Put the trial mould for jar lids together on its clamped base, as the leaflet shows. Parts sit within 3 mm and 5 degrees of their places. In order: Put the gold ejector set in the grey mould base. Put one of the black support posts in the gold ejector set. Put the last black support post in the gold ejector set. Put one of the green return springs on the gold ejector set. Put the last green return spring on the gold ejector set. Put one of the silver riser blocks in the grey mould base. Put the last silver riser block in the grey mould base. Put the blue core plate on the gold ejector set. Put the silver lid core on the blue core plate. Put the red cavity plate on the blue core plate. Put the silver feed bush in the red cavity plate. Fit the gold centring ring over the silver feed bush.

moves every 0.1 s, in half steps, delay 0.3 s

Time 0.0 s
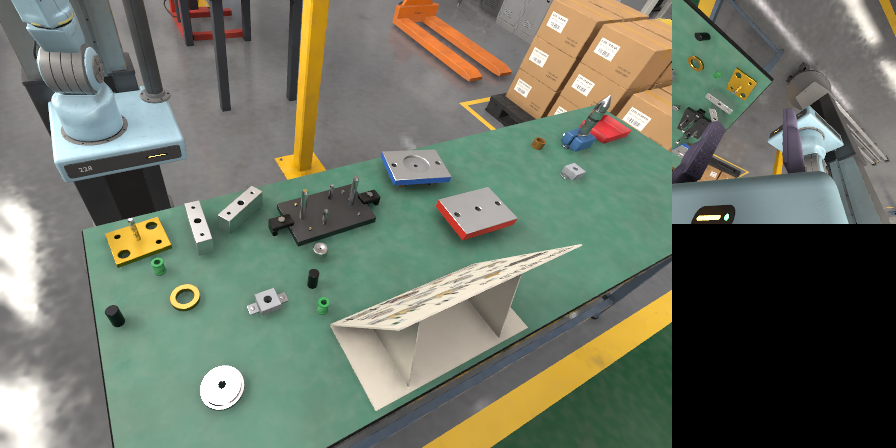C548 R337602382508599489401509511072e347539467

hold
R500504500
R500516500e500516500
R500532500e500534500
R500546500e500544500
R500554500e501544497
R500548500e499542498
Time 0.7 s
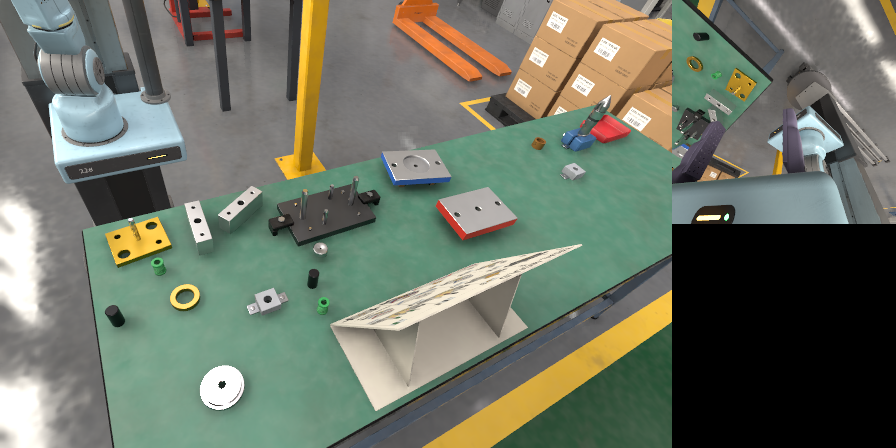C548 R337605382508599489401509511072e347540467

R500542500e500540500
R500538500e500540500
R502538499e500540500
R500542500e500542500
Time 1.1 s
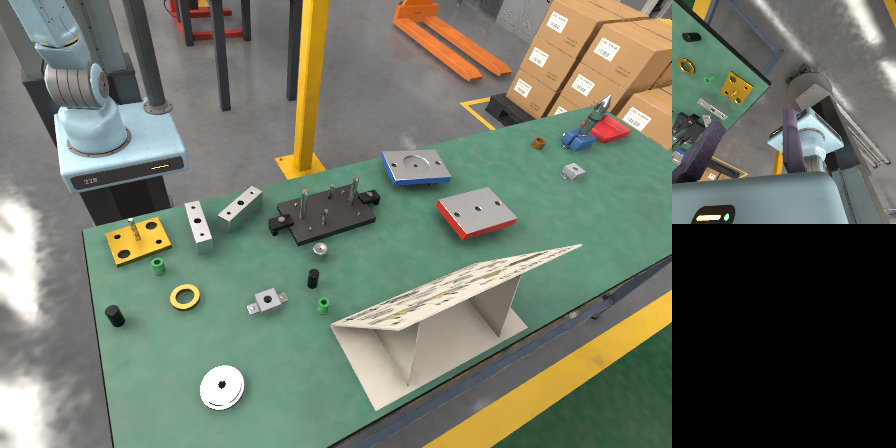C548 R337616382508599489401509511072e347550467

R498540501e500542500
R500530500e499542503
R500514500e499526503
hold
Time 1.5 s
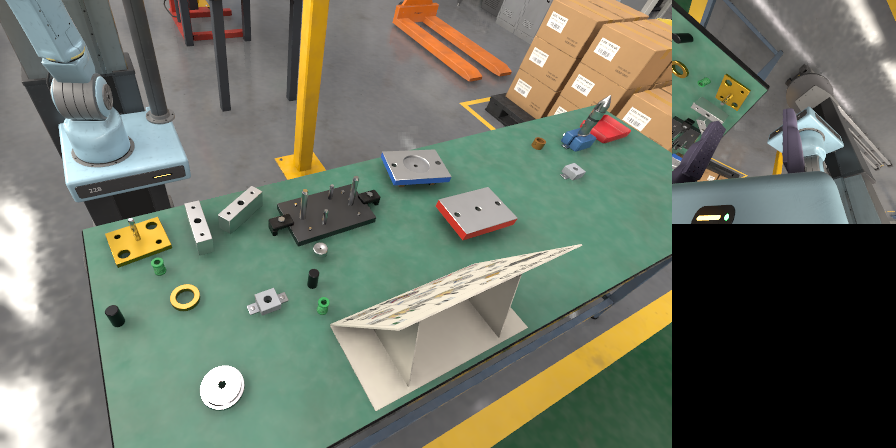C548 R337625382508599489401509511072e347559467

R500500500
hold
hold
hold
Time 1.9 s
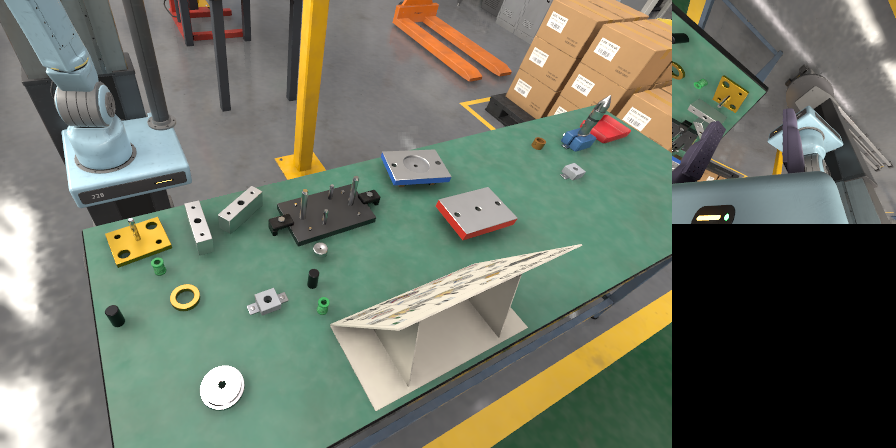C548 R337627382508599489401509511072e347564467

R500502500500498500500
R503502501501494502500
R503504501502492503500
R504508502500488504500
R506510503501482506500
R507510505502478508500
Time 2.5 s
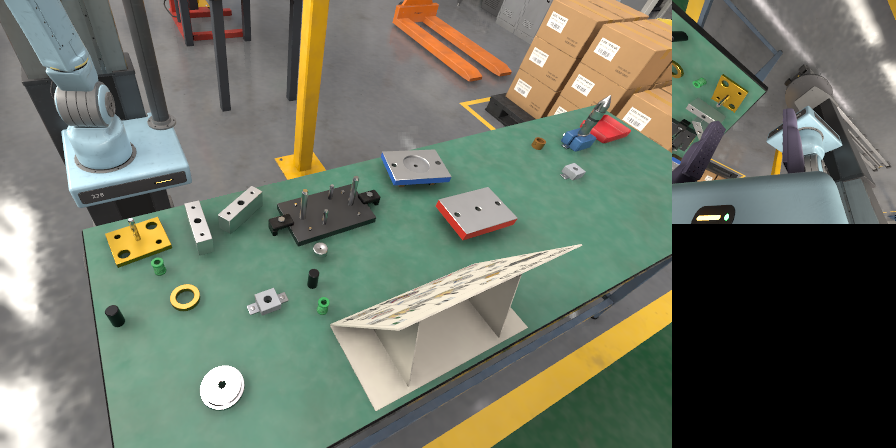C548 R338628382508599490401509509072e347564467

R509512504503474510500
R509514504503470510500
R509516504503466510500
R510518506504462511500
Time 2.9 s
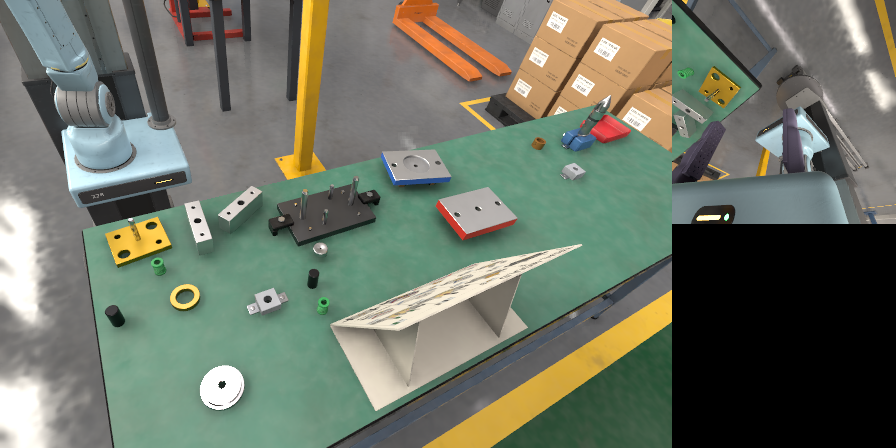C548 R339629383504600491400504496072e348564467

R513518506505458513500
R513518506508454514500
R513518506509450516500
R514520508509446516500
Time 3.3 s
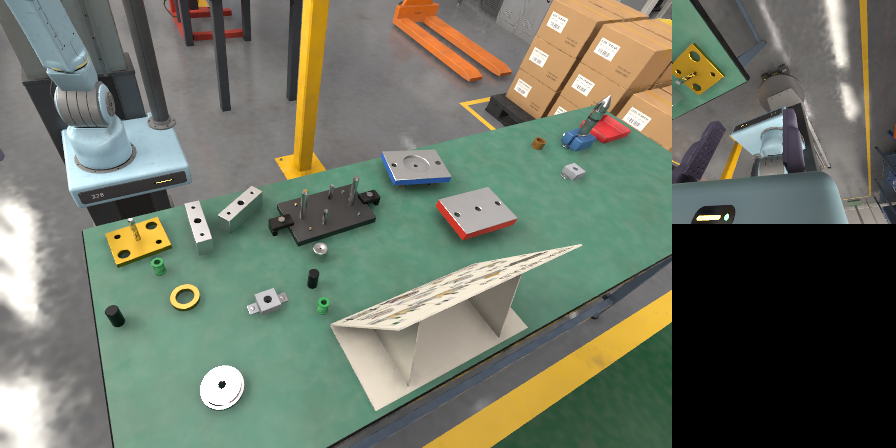C548 R341633384498600494404496471072e348564466

R517520509509442516500
R516520507512440516500
R517520506513438518500
R517520506514436517500
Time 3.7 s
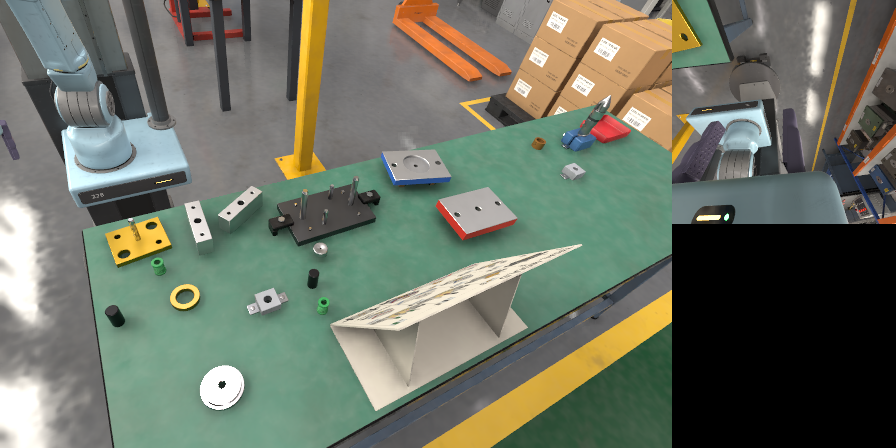C548 R344637385488599498423489437072e350565465

R517518506517432518500
R517520506518428520500
R520518507519428521500e518502499
R520518507521426520500
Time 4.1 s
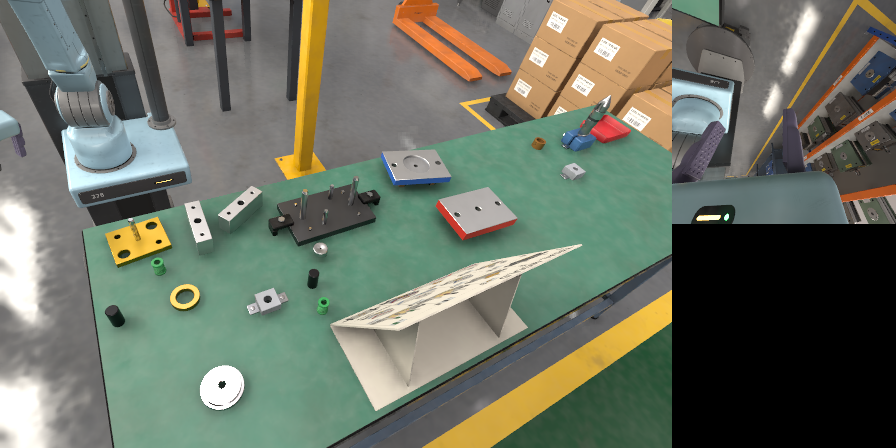C548 R348641387476597498462489408072e351565464

R524518505524424521500
R523518503525422523500
R524514502526422524500
R525514504526422524500
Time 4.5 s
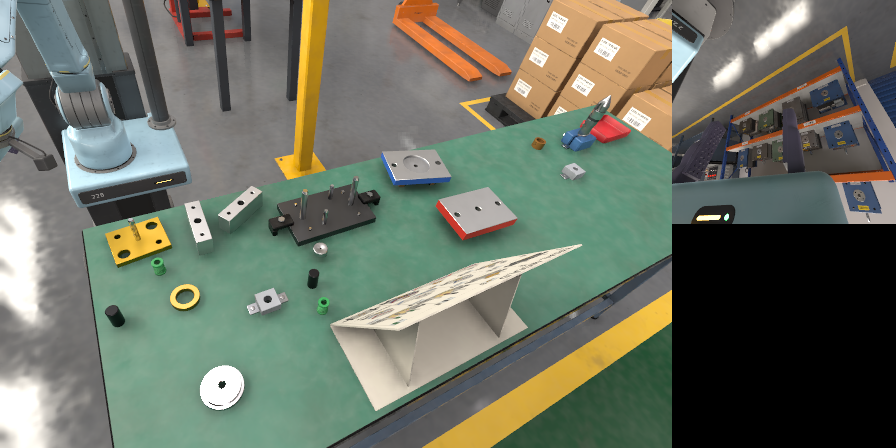C548 R352645388463593495516501401072e355565464

R527514503527422526500
R530514504528422528500
R532512503530422529500
R532512503530424529500
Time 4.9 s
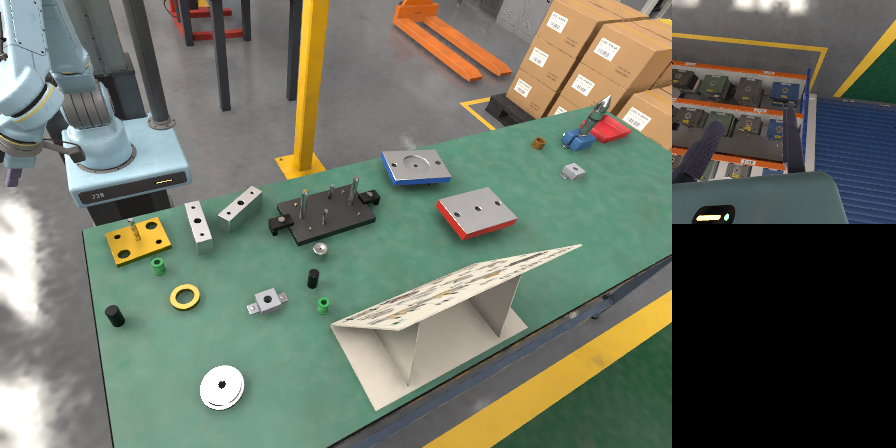C548 R357649389452587487567526430072e357566463

R533512502530424531500e520502502
R534512503531424533500e521502504
R535510505529428534500
R534510503529430534500
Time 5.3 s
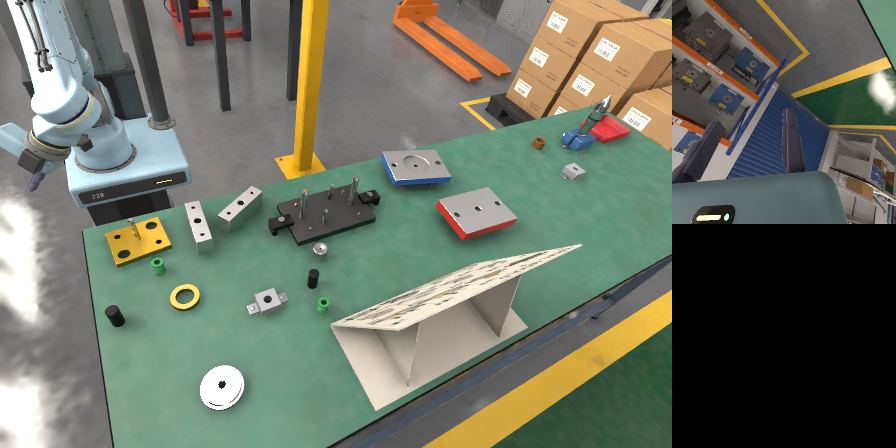C548 R364652390445580475584553486072e360566463

R537510504529430534500
R540510505527432535500
R539510508526432538500
R540510509524436537500
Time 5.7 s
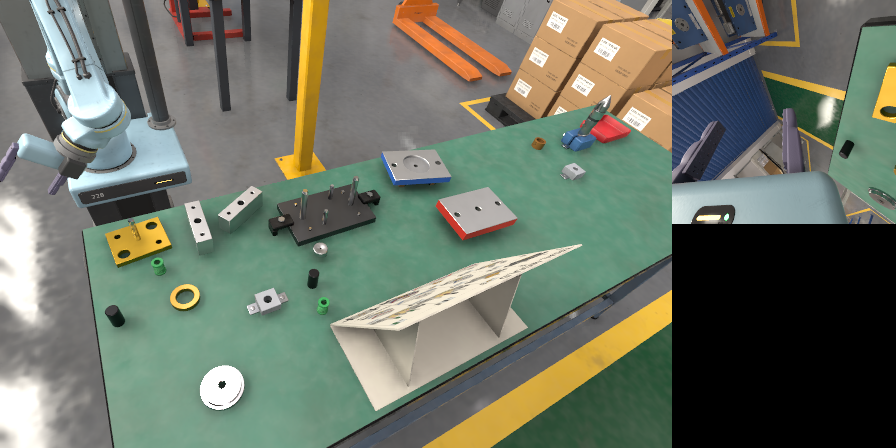C548 R371654390444572460559569542072e364566463

R538510510523438535500
R538510510521440536500
R536510511519444537500
R536510511518448536500
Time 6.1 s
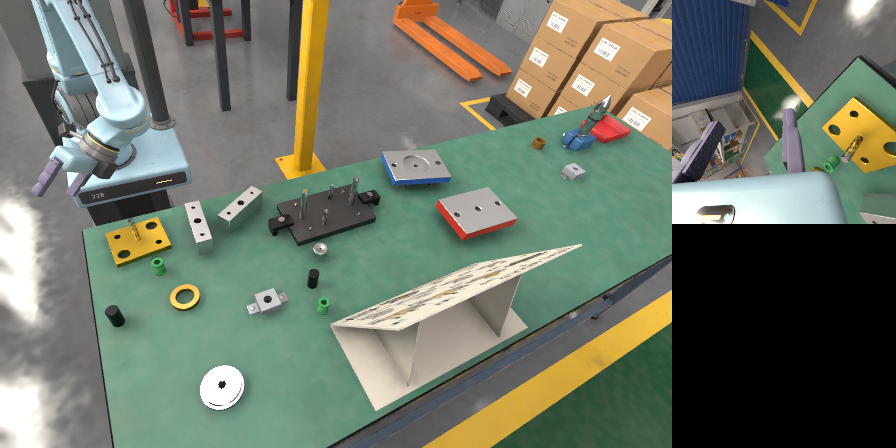C548 R380656392448566446509567574072e366567464

R535510512517450534500
R533508513514452533500
R531508514513454531500
R529508514511458528500e512500509
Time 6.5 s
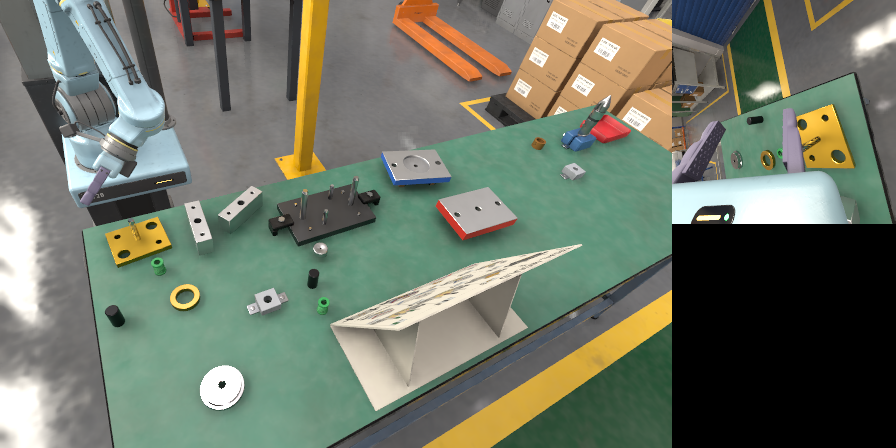C548 R388658394456562435459550576072e369567464

R526508513510464526500e512500509
R526508513508466526500
R522506510507470524500
R520506511507472519500
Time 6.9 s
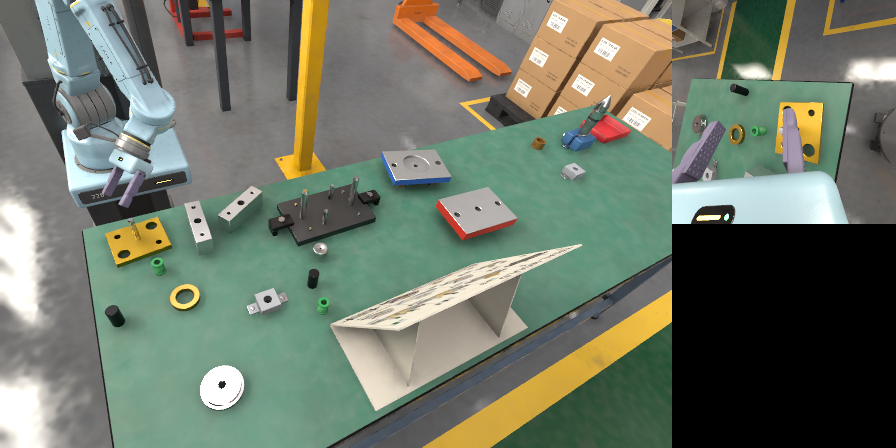C548 R395660397465559427425529560072e371567466

R517506509506476518500
R511504507504482514500
R511502507504486511500
R508502507502488508500
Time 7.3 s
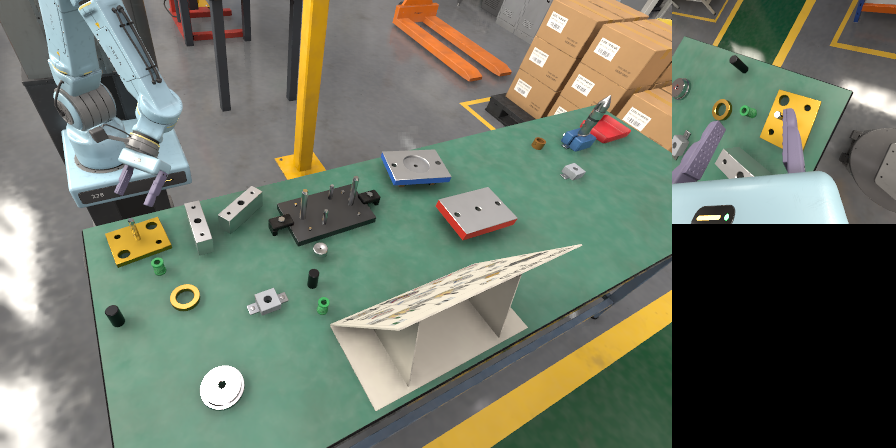C548 R400662400472558423409511541072e373568467

R506502503501492506500
hold
hold
hold
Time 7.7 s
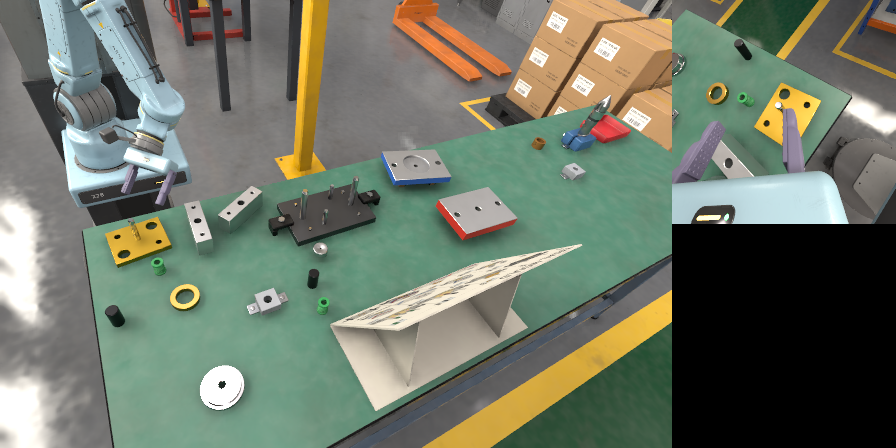C548 R402662402476557422405502530072e373568467

R499514494500498500465
R497530488500498500460
R496534486500500500460
R496530489500500500463
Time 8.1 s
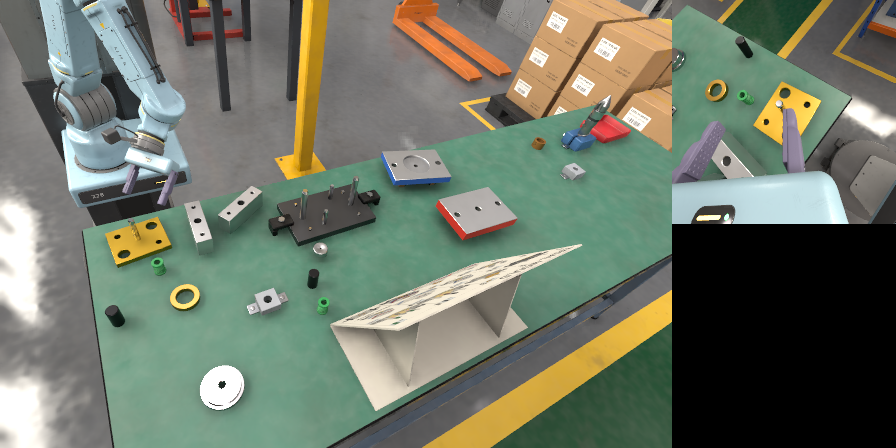C548 R403663402477557421404500528072e373568467

R497516495
R499506498
hold
hold
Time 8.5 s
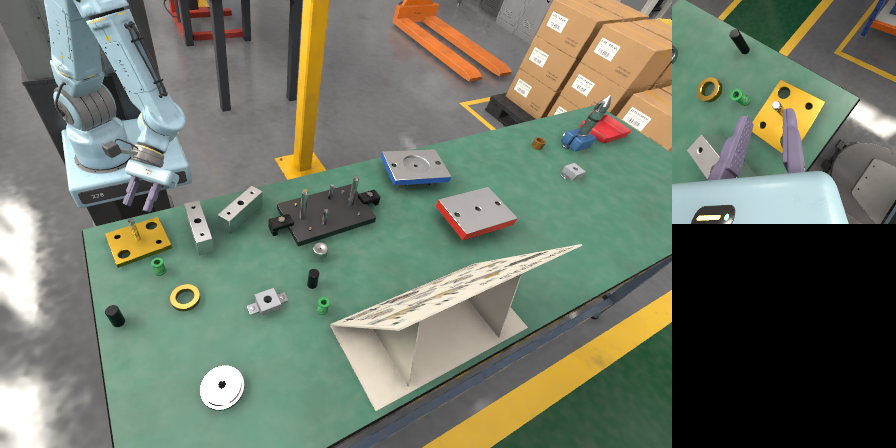C548 R402670399477557421404500528030e378570463

R499502498
R500504496
R500508493
R500510493500502500500
R500510493
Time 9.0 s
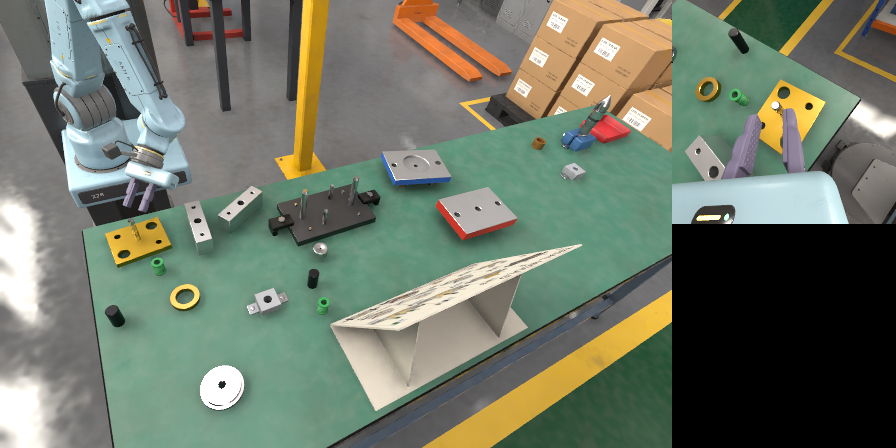C548 R402670399477557421404500528026e379570462

R500508493
R500508493
R499508494
R499508494
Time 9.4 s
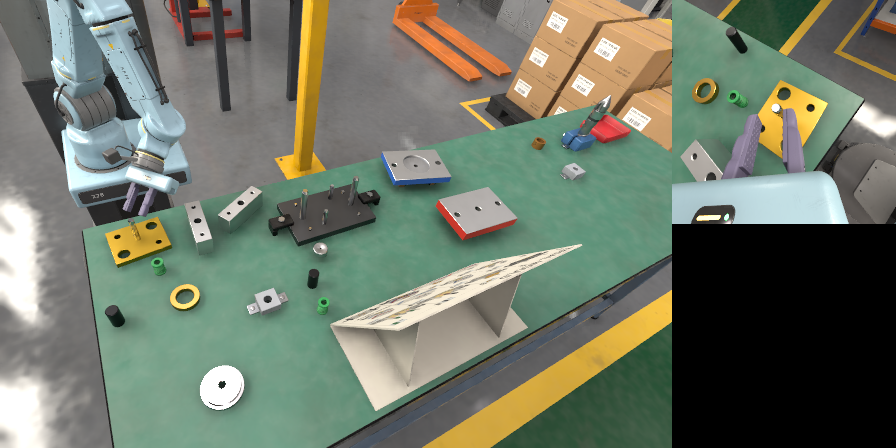C548 R402672397476557422404500529026e381571460

R499510494
R500510493
R500508493
R499508494
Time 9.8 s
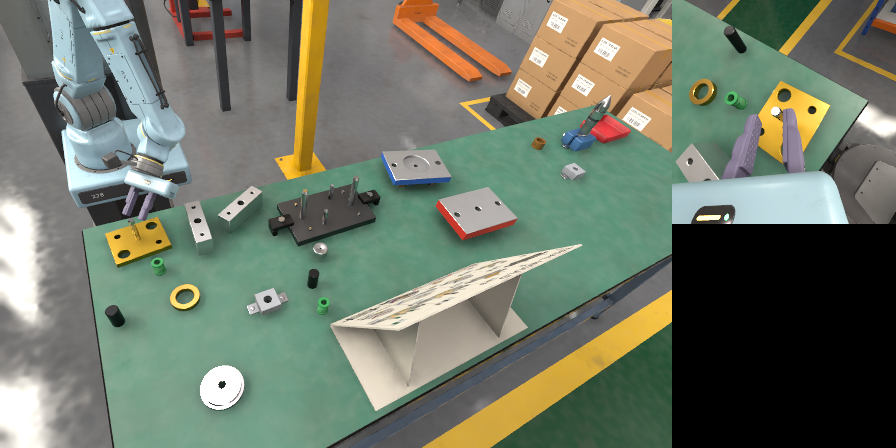C548 R402674395476557422404500529026e383572459

R499510494
R499510494
R499508494
R499508494
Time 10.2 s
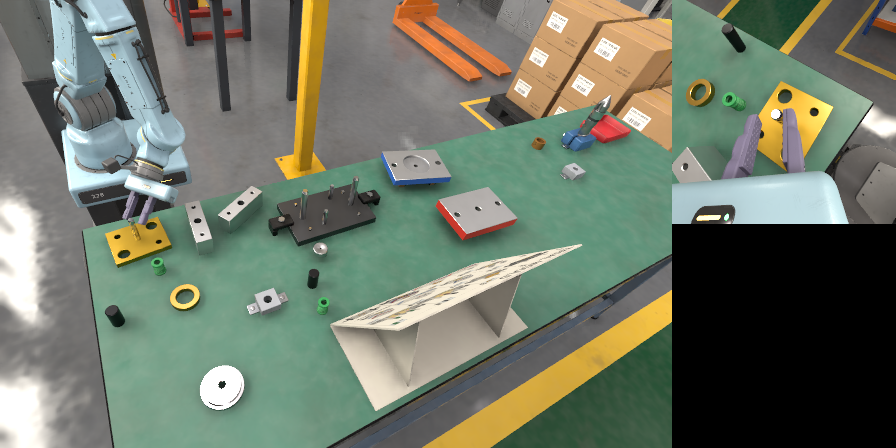C548 R402676394477557422404500529026e384574457

R499508494
R499510494500500500494
R499508494
R500506496
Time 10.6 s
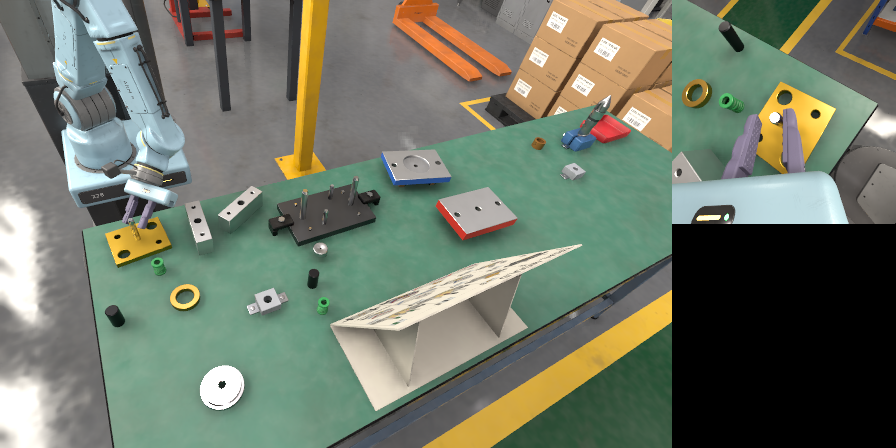C548 R402678393476557422404500529026e386575455

hold
hold
R500500500500500500486
hold
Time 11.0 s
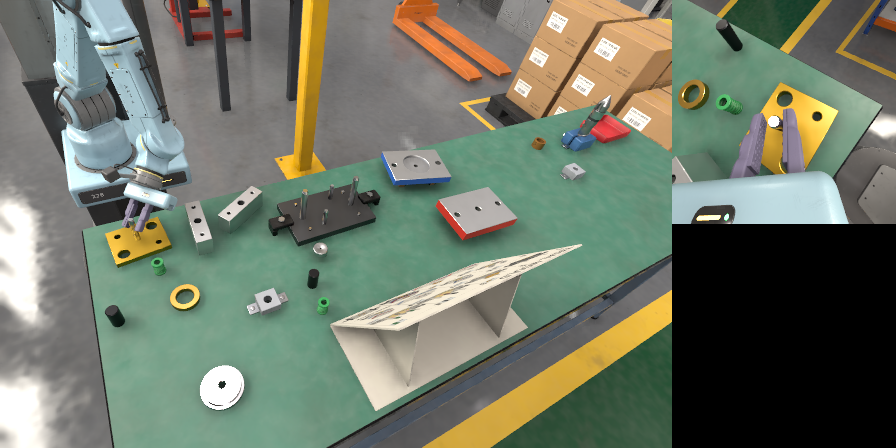C548 R401679392476557422404500529020e387576454

hold
hold
hold
hold
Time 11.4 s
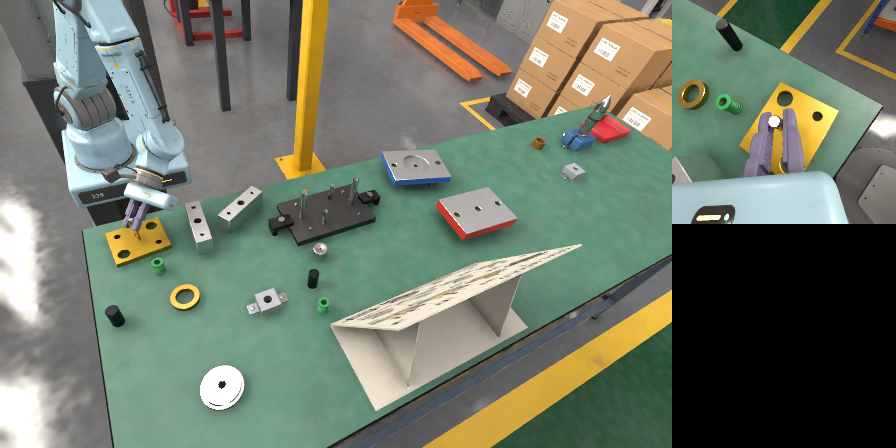C548 R401679392476557422404500529012e387576453

R503478501499498498500
R510452506499496498500
R529430518499486498500
R550420531500476500500
R560418537500472500500
